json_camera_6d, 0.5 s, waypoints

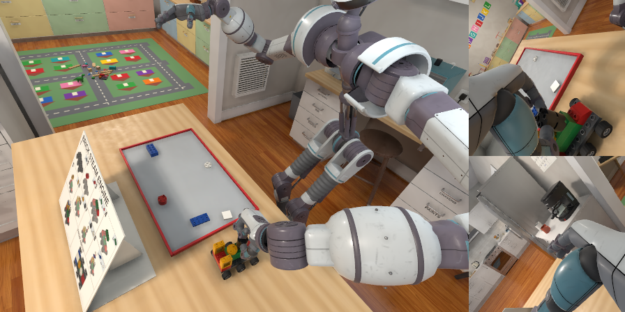R -249 -550 1043, -29 79 -54, -96 -21 21, 119, tips 21 -14 152, 30 130 154, 6 130 155. L 14 253 745, -43 67 60, 17 72 -67, 13, tips 24 -34 133, 26 -79 135, 9 -55 78. Base. Camera 783, 10 -73 -67
{"right": {"position": [-0.249, -0.550, 1.043], "rotation": [-0.053, -0.573, -0.818, -0.957, -0.206, 0.206], "gripper": 0.119, "thumb": [0.021, -0.014, 0.152], "index": [0.030, 0.130, 0.154], "middle": [0.006, 0.130, 0.155]}, "left": {"position": [0.014, 0.253, 0.745], "rotation": [0.884, 0.188, 0.427, 0.173, 0.719, -0.674], "gripper": 0.013, "thumb": [0.024, -0.034, 0.133], "index": [0.026, -0.079, 0.135], "middle": [0.009, -0.055, 0.078]}, "base": [0.000, 0.000, 0.000]}

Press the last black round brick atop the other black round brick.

{"right": {"position": [-0.250, -0.550, 1.043], "rotation": [-0.053, -0.573, -0.818, -0.957, -0.206, 0.206], "gripper": 0.119, "thumb": [0.021, -0.014, 0.152], "index": [0.030, 0.130, 0.154], "middle": [0.006, 0.130, 0.155]}, "left": {"position": [0.013, 0.263, 0.754], "rotation": [0.885, 0.184, 0.428, 0.172, 0.724, -0.668], "gripper": 0.000, "thumb": [0.026, -0.049, 0.127], "index": [0.029, -0.062, 0.128], "middle": [0.009, -0.055, 0.078]}, "base": [0.000, 0.000, 0.000]}
